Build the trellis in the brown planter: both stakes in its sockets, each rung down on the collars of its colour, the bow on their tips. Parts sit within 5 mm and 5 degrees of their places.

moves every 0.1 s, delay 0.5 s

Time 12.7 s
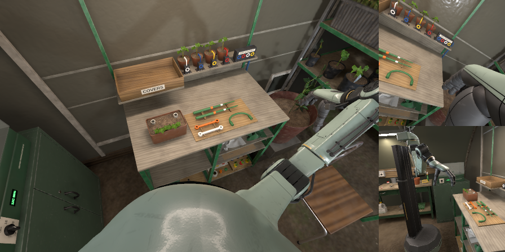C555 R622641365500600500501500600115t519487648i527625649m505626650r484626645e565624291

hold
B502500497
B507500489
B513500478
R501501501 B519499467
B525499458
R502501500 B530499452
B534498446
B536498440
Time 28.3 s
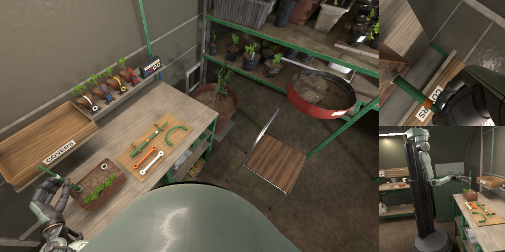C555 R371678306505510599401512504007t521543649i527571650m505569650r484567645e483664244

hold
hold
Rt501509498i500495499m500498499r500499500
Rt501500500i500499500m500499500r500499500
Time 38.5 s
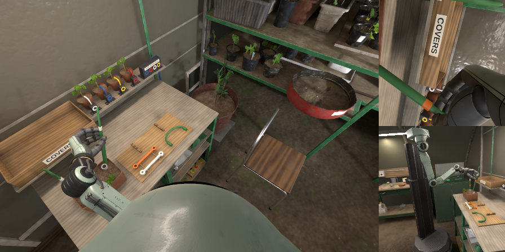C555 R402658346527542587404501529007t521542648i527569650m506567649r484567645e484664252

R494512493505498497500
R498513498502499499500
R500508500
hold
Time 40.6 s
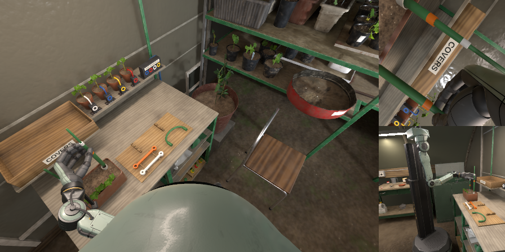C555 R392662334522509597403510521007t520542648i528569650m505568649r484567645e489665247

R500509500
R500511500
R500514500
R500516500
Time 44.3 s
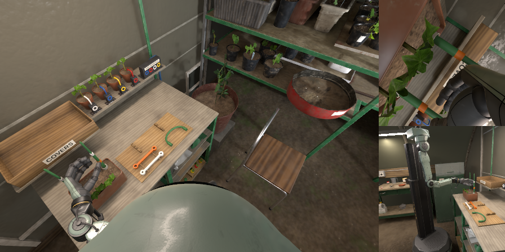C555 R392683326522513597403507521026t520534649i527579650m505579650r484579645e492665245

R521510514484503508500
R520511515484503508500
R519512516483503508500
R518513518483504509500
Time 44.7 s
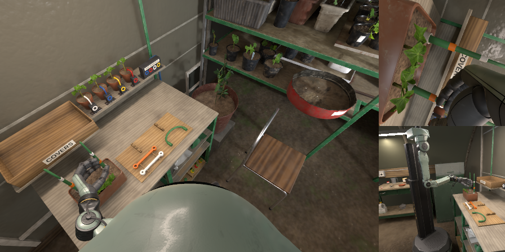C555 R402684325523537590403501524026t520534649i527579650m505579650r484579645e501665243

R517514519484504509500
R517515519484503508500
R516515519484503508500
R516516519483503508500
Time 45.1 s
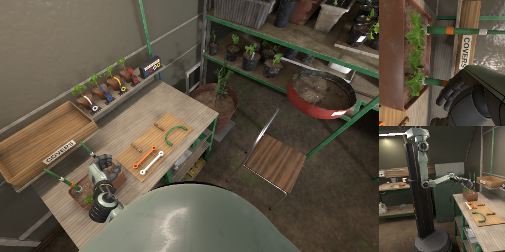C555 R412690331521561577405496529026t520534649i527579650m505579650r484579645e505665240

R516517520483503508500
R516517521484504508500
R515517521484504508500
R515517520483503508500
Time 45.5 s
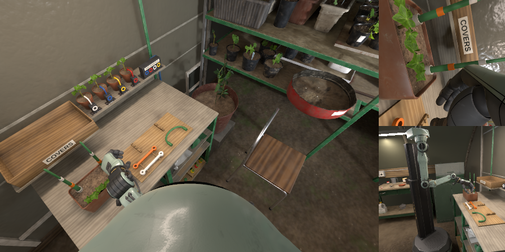C555 R420697338515580558407492536026t520534649i527579650m505579650r484579645e502665240

R515516519485503508500
R513513516488503507500
R510510512490502505500
R507507508493501503500
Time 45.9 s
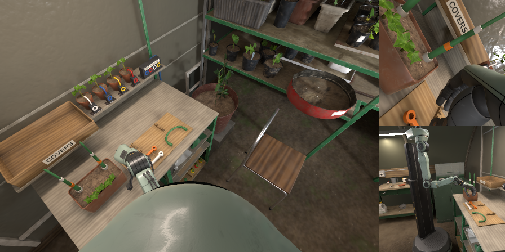C555 R427705346507594535410491542026t520534649i527579650m505579650r484579645e497665245

R504504505496501502500
hold
hold
hold
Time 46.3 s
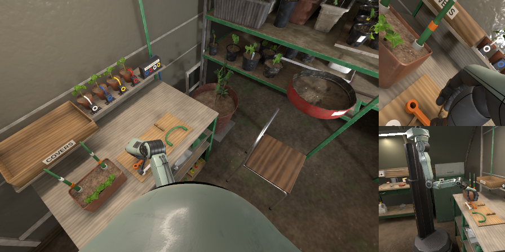C555 R432712353496599512413490548026t520534649i527579650m505579650r484579645e494665255

hold
R499509499500500499500
R499517498
R499519499
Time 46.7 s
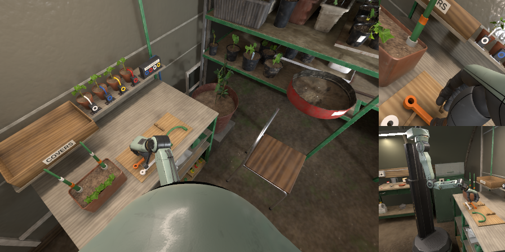C555 R434714355492600505414491550026t520534649i527579650m505579650r484579645e493664259

R500517500
R500514500
R501510500
R500505500
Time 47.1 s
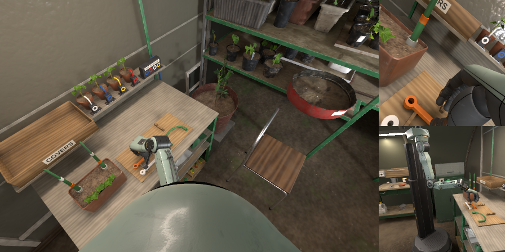C555 R434716355493600505414491550026t520534649i527579650m505579650r484579645e493664259

hold
hold
hold
Rt500505500i500496500m500497500r500496500
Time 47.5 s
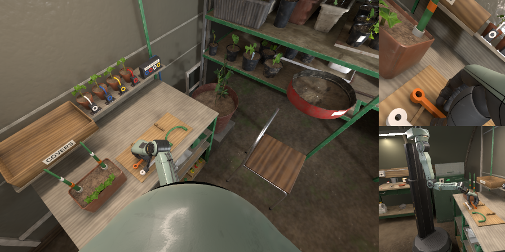C555 R434723355494600505414492550026t520534649i527579650m505579650r484579645e493664259

Rt500506500i500494500m500495500r500495500
Rt500506500i500494500r500495500
Rt500506500i500494500m500495500r500495500
Rt500506500i500494500m500495500r500495500
Rt500506500i500494500m500495500r500495500
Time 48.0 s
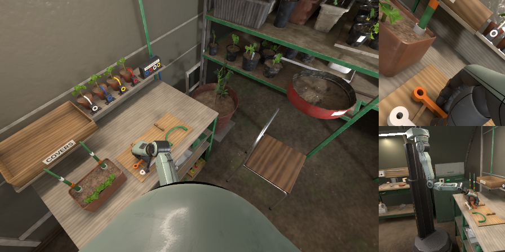C555 R434724355494600505414492550026t520533649i527579650m505579650r484579645e493664259

Rt500501499i500498499m500495500r500495500
Ri500499499m500495500r500495500
Rm500498500r500495500
Rt501511498i500493499m500499499r500495500
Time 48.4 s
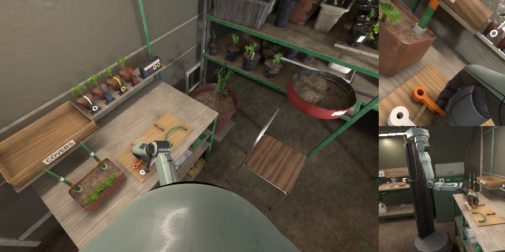C555 R434724355494600505414492550013t520540649i527572650m505573650r484573645e493664259

Rt501518495i500489497m501498498
Rt502523493i500486496m501496498r501497499
Rr501496498
Rm500496498r501495498
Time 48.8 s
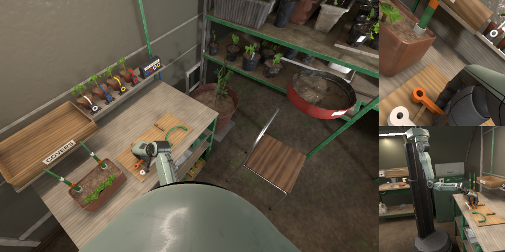C555 R434724355494600505414492550010t519540649i527570650m505567650r484566646e493664259

Ri499487495r500496498
hold
hold
R500490500
R499479500
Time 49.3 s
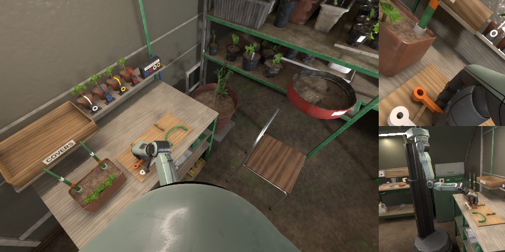C555 R434724355494600505414492550007t520543649i528569651m506567650r484564646e493664259

R496469498
R492462494
R489456492
R486454491
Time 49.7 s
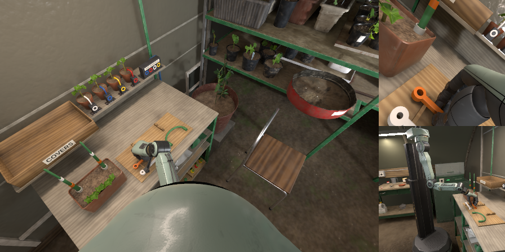C555 R434724355493600505414492550007t520542649i528569651m505567649r484564646e493664259

R485453491
R484453490
R485452491
R485452491
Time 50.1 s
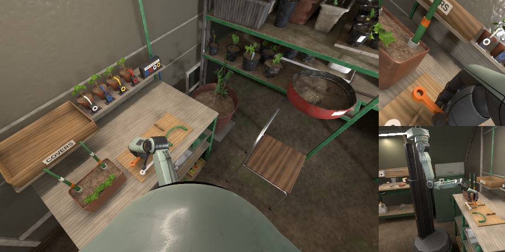C555 R432712354493600506414492550007t520542649i528569651m505567649r484563645e493664259

R484453490
R484453491
R484453490
R483453489
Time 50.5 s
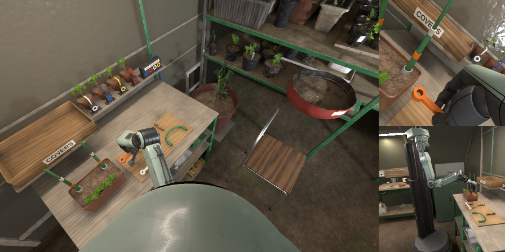C555 R426691349494600506414492550007t520542649i528569651m505567649r484563645e491664260

R481454489
R479456488
R477458485500499500500
R474461483
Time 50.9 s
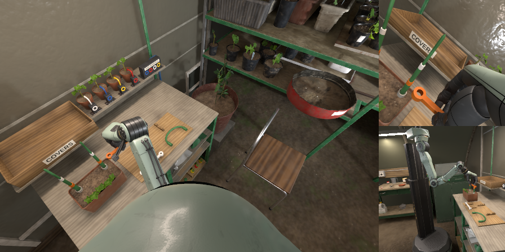C555 R419670345494600506414491550007t520542649i528569651m505567649r484563645e485662267

R469468480
R464477477
R460492475
R460504474
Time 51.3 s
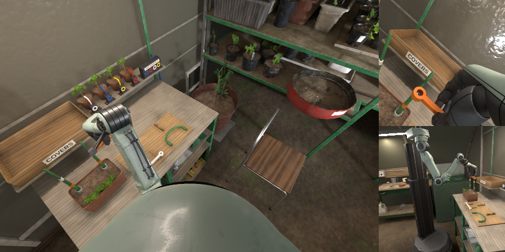C555 R411650340494600506414491550007t520542649i528569651m505567649r484563645e476657276

R465510477500499501500
R473510482
R483511489
R491511495
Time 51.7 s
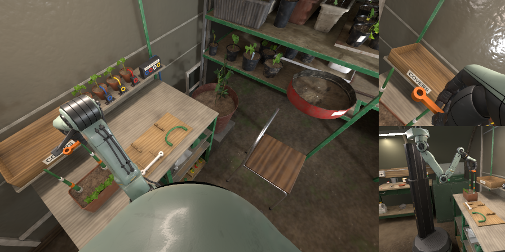C555 R398636331494600506414492550007t520542649i528569651m505567649r484563645e463652281

R497506498
hold
hold
hold
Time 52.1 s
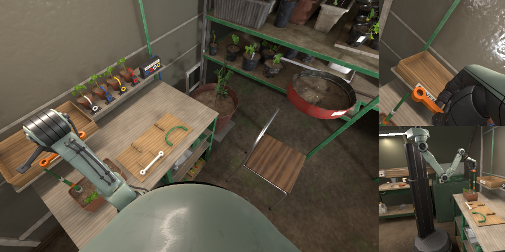C555 R382639321494600506413492549007t520542649i528569651m505567649r484563645e457651275

R500500500i499492497m500498499
hold
Rt501521493
Rt500519493i500489496
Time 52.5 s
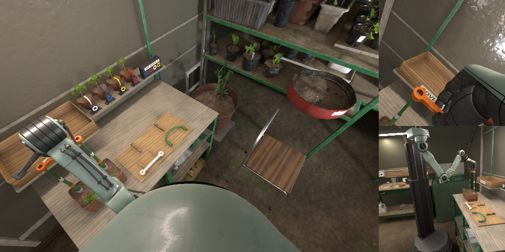C555 R380642320493600506413491549007t520542649i528569651m505567649r484563645e457652273

Rt499519493m500496498
Ri500492497
hold
hold
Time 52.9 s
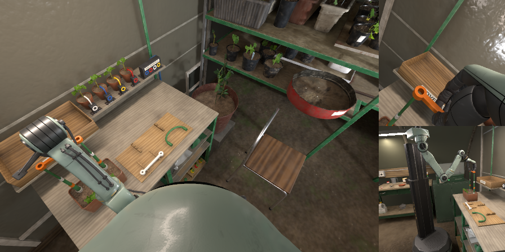C555 R380642320493600506413491549007t520544649i527571651m505568649r484563645e458652273

hold
R501501499498496499500
R501503498497493498500
R501504500
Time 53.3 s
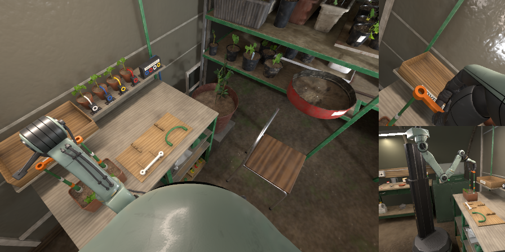C555 R380642320493600506413491549007t520544649i528571651m505568649r484563645e458652273

R500504500
R500506499
R500509499
R501515500
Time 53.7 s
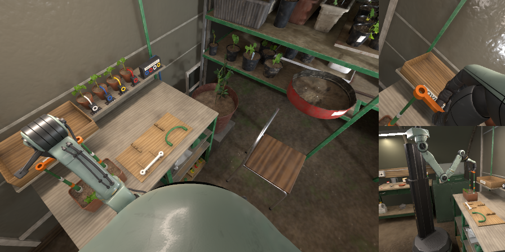C555 R380642319494600504411493546007t520544649i527572651m505568649r484563645e458652274

R501521500
R500525500
R500528500
R500527500
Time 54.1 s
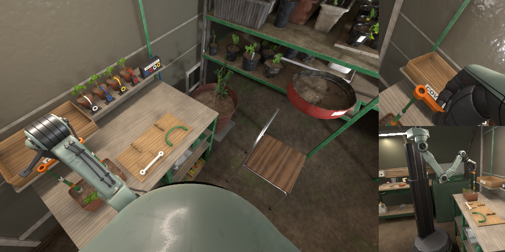C555 R380645319494600503410494544007t520544649i527572651m505568649r484563645e458652274

R500525500
R500519500
R501513500
R501508500
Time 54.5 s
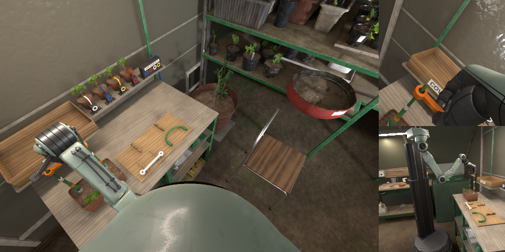C555 R380654319495600503410494544007t520544649i527572651m505568649r484563645e463655270

R500505500
hold
hold
hold
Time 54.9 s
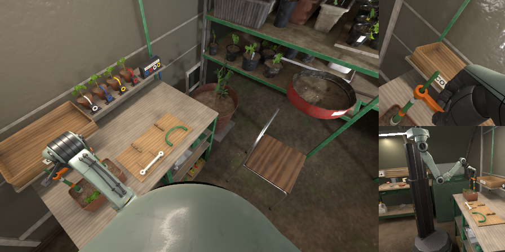C555 R380664319495600503410494544007t520544649i527572651m505568649r484563645e468658266

hold
hold
R500499499
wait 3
R500502500500499500500
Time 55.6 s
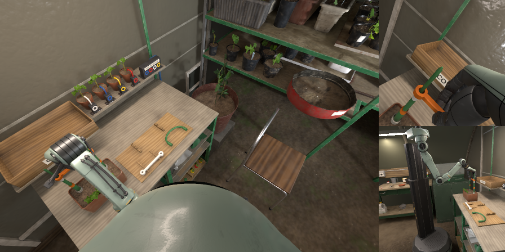C555 R380666319494600503410494544007t520544649i527572651m505568649r484563645e469659265

R501504500500498501500
R501506501
R501506501
R500508500
R500510500
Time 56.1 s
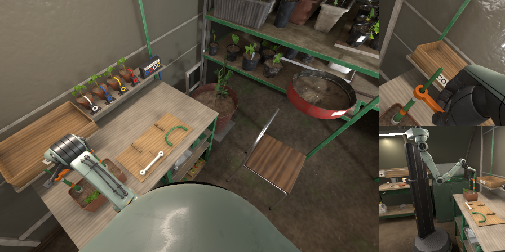C555 R380666319494600503410494544007t520544649i527572651m505568649r484563645e469659265

R500512500
R500514500
R500517500
R501519500
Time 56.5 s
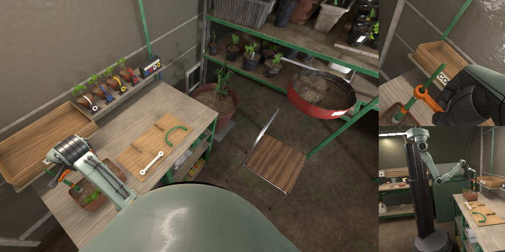C555 R380668319493600503410493542007t520544649i527572651m505568649r484563645e470659265

R501520500
R500519500
R500516499
R500512499
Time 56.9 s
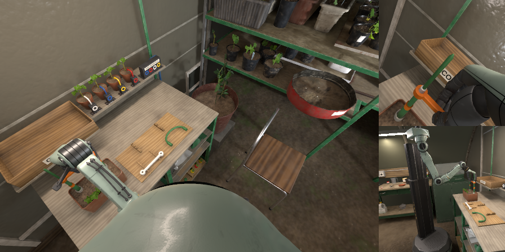C555 R380674319494600503410493542007t520544649i527572651m505568649r484563645e472660263

R500509500
R500507500
hold
hold
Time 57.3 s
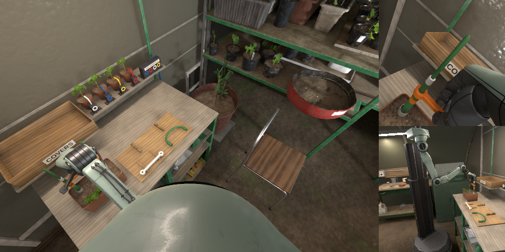C555 R380683319494600503410493542007t520544649i527572651m505568649r484563645e475661261

hold
Rt501514496i500493498m500497499r500498499
Rt500505499i500498500m500499500r500499500
Rt500499500i500501500m500501500r500501500
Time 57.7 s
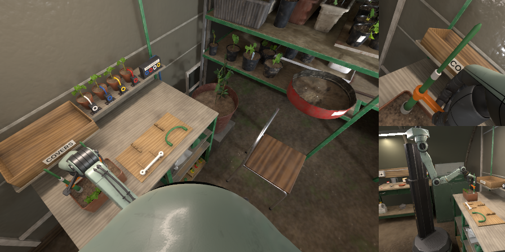C555 R380686319493600503410493542007t520544649i527572651m505568649r484563645e477662260

hold
Rt500499500i500501500m500501500r500501500
Ri500501500m500501500r500502500
Rt500497500i500503500m500503500r500503500
Rt499493499i500506499m500507500r500509500
Rt499491499i500506499m500508500r501510500
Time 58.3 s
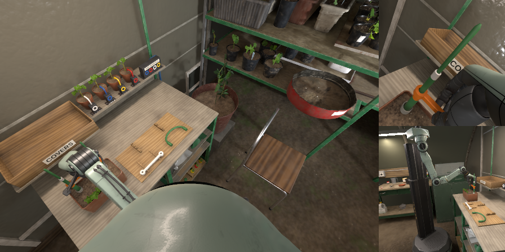C555 R380686319493600503410493542008t521543649i528573651m505568650r483564645e477662260

Ri500503499m500507500r500511500
Rt499497500r500507500
hold
R500499500i500499500
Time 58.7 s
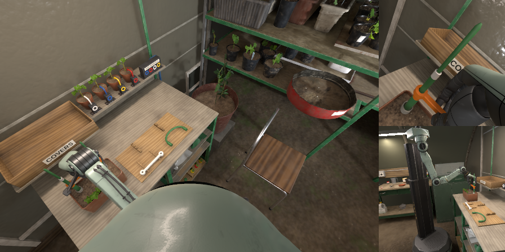C555 R380686319494600503410493542013t521541649i528575651m505571649r483566645e477662260

R500492500
R502485499
R508480494
R517479487
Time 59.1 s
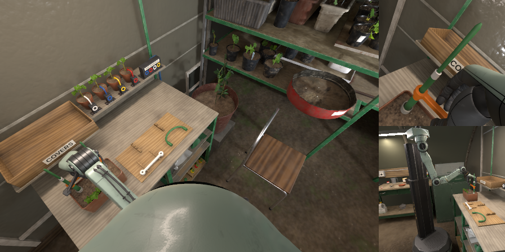C555 R380686319493600503410493542027t519533648i528579650m505579649r484578645e477662260

R528485478
R538494474
R545502481
R548508494500501500500
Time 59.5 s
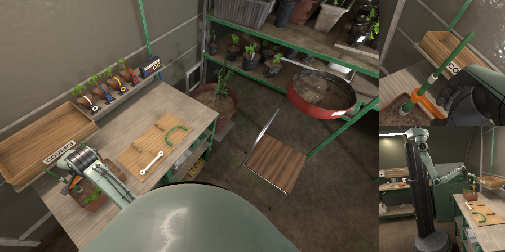C555 R381682318493600503410493542026t519533648i528579650m505579649r484579645e476662260

R545514512500502499500
R540517526500502499500
R536519533500502499500
R535520534500502499500
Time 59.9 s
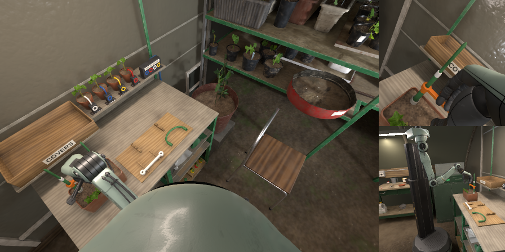C555 R394677309493600503410492542026t519533648i528579650m505579649r484579645e484664254

R535520533501502500500
R536520532501502500500
R535522532501502499500
R533525532501502499500
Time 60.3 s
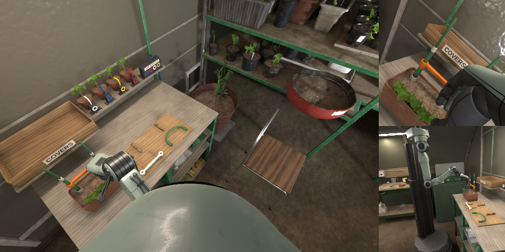C555 R413683316493600504411492545026t519533648i528578650m505579649r484579645e496665246

R530530529501502499500
R527533526501502499500
R521532519501502500500
R514529513
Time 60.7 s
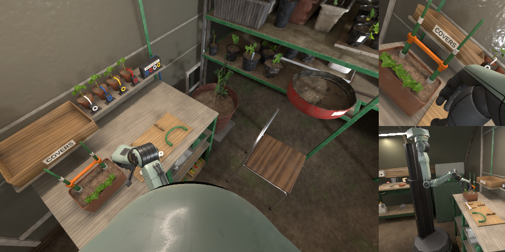C555 R429692331492600504412491547026t519533648i528578650m505579649r484579645e497665245

R508523508
R505515505
R503508502
R501502500500501499500
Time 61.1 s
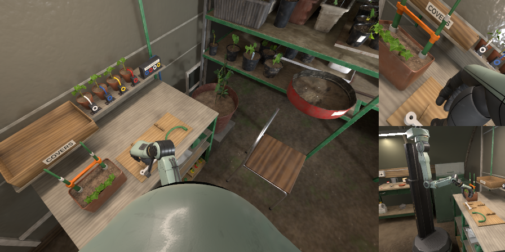C555 R441705343493600505413491549026t519533648i528578650m505579649r484579645e497665248

R500500500
R500500500500500500500
R500500500
R500501500
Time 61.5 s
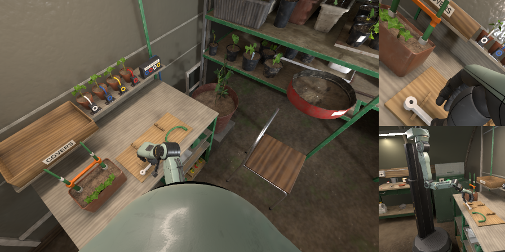C555 R445714346493600505414491550026t519533648i528578650m505579649r484579645e497665249

R499508499
R498515499
R499518499
R500517500
R500514500
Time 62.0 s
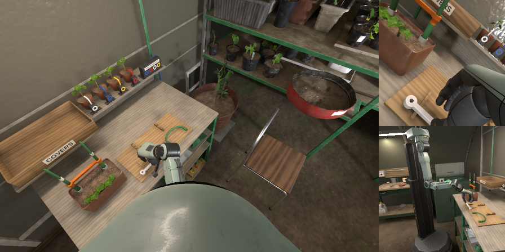C555 R445714346493600505414491550026t519533648i528578650m505579649r484579645e497665249

R500510500
R500505500
hold
hold
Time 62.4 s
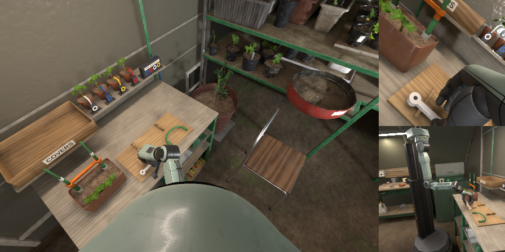C555 R445720346493600505414492550026t519533648i528578650m505579649r484579645e497665249

Rt500501500i500499500m501499500r500498500
Rt500505500i500496500m501496500r500495500
hold
Ri500495500m500496500r500495500
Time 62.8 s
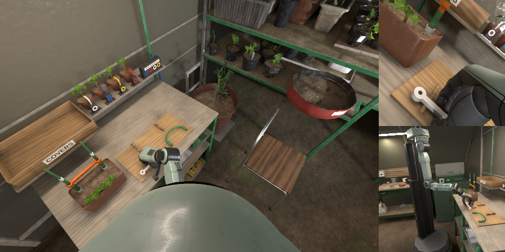C555 R445724346493600505414492550026t519533648i528578650m505579649r484579645e497665249

Rt500504500i500495500m500496500r500495500
Ri500495500m500496500r500495500
Rt500504500i500495500m500496500r500495500
Rt500504500i500495500m500496500r500495500
Rt500499500i499500500m500496500r500495500
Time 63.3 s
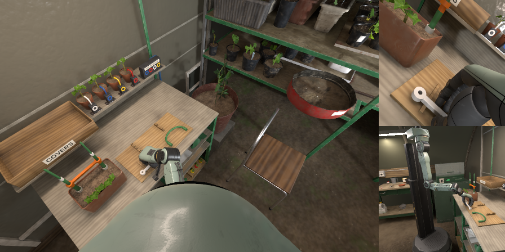C555 R445724346493600505414491550019t519538648i528575650m506575649r484574645e497665249

Rm500496500r500495500
Ri500501499m500496500r500499500
Rm500495500r500501500
Rt500501500i500499500m499500500r500499500
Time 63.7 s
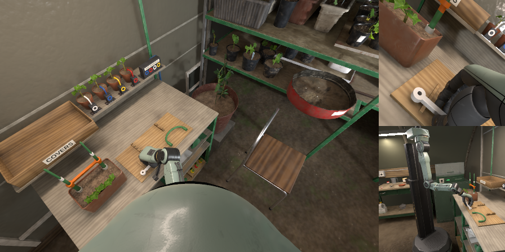C555 R445724346493600505414491550011t519540649i528570650m506571650r484569645e497665249

Rt501509498i500495499m500499499
Rt502516495i500492497m500498498r501498499
Rt502520493i500489496m501495497r501497499
hold
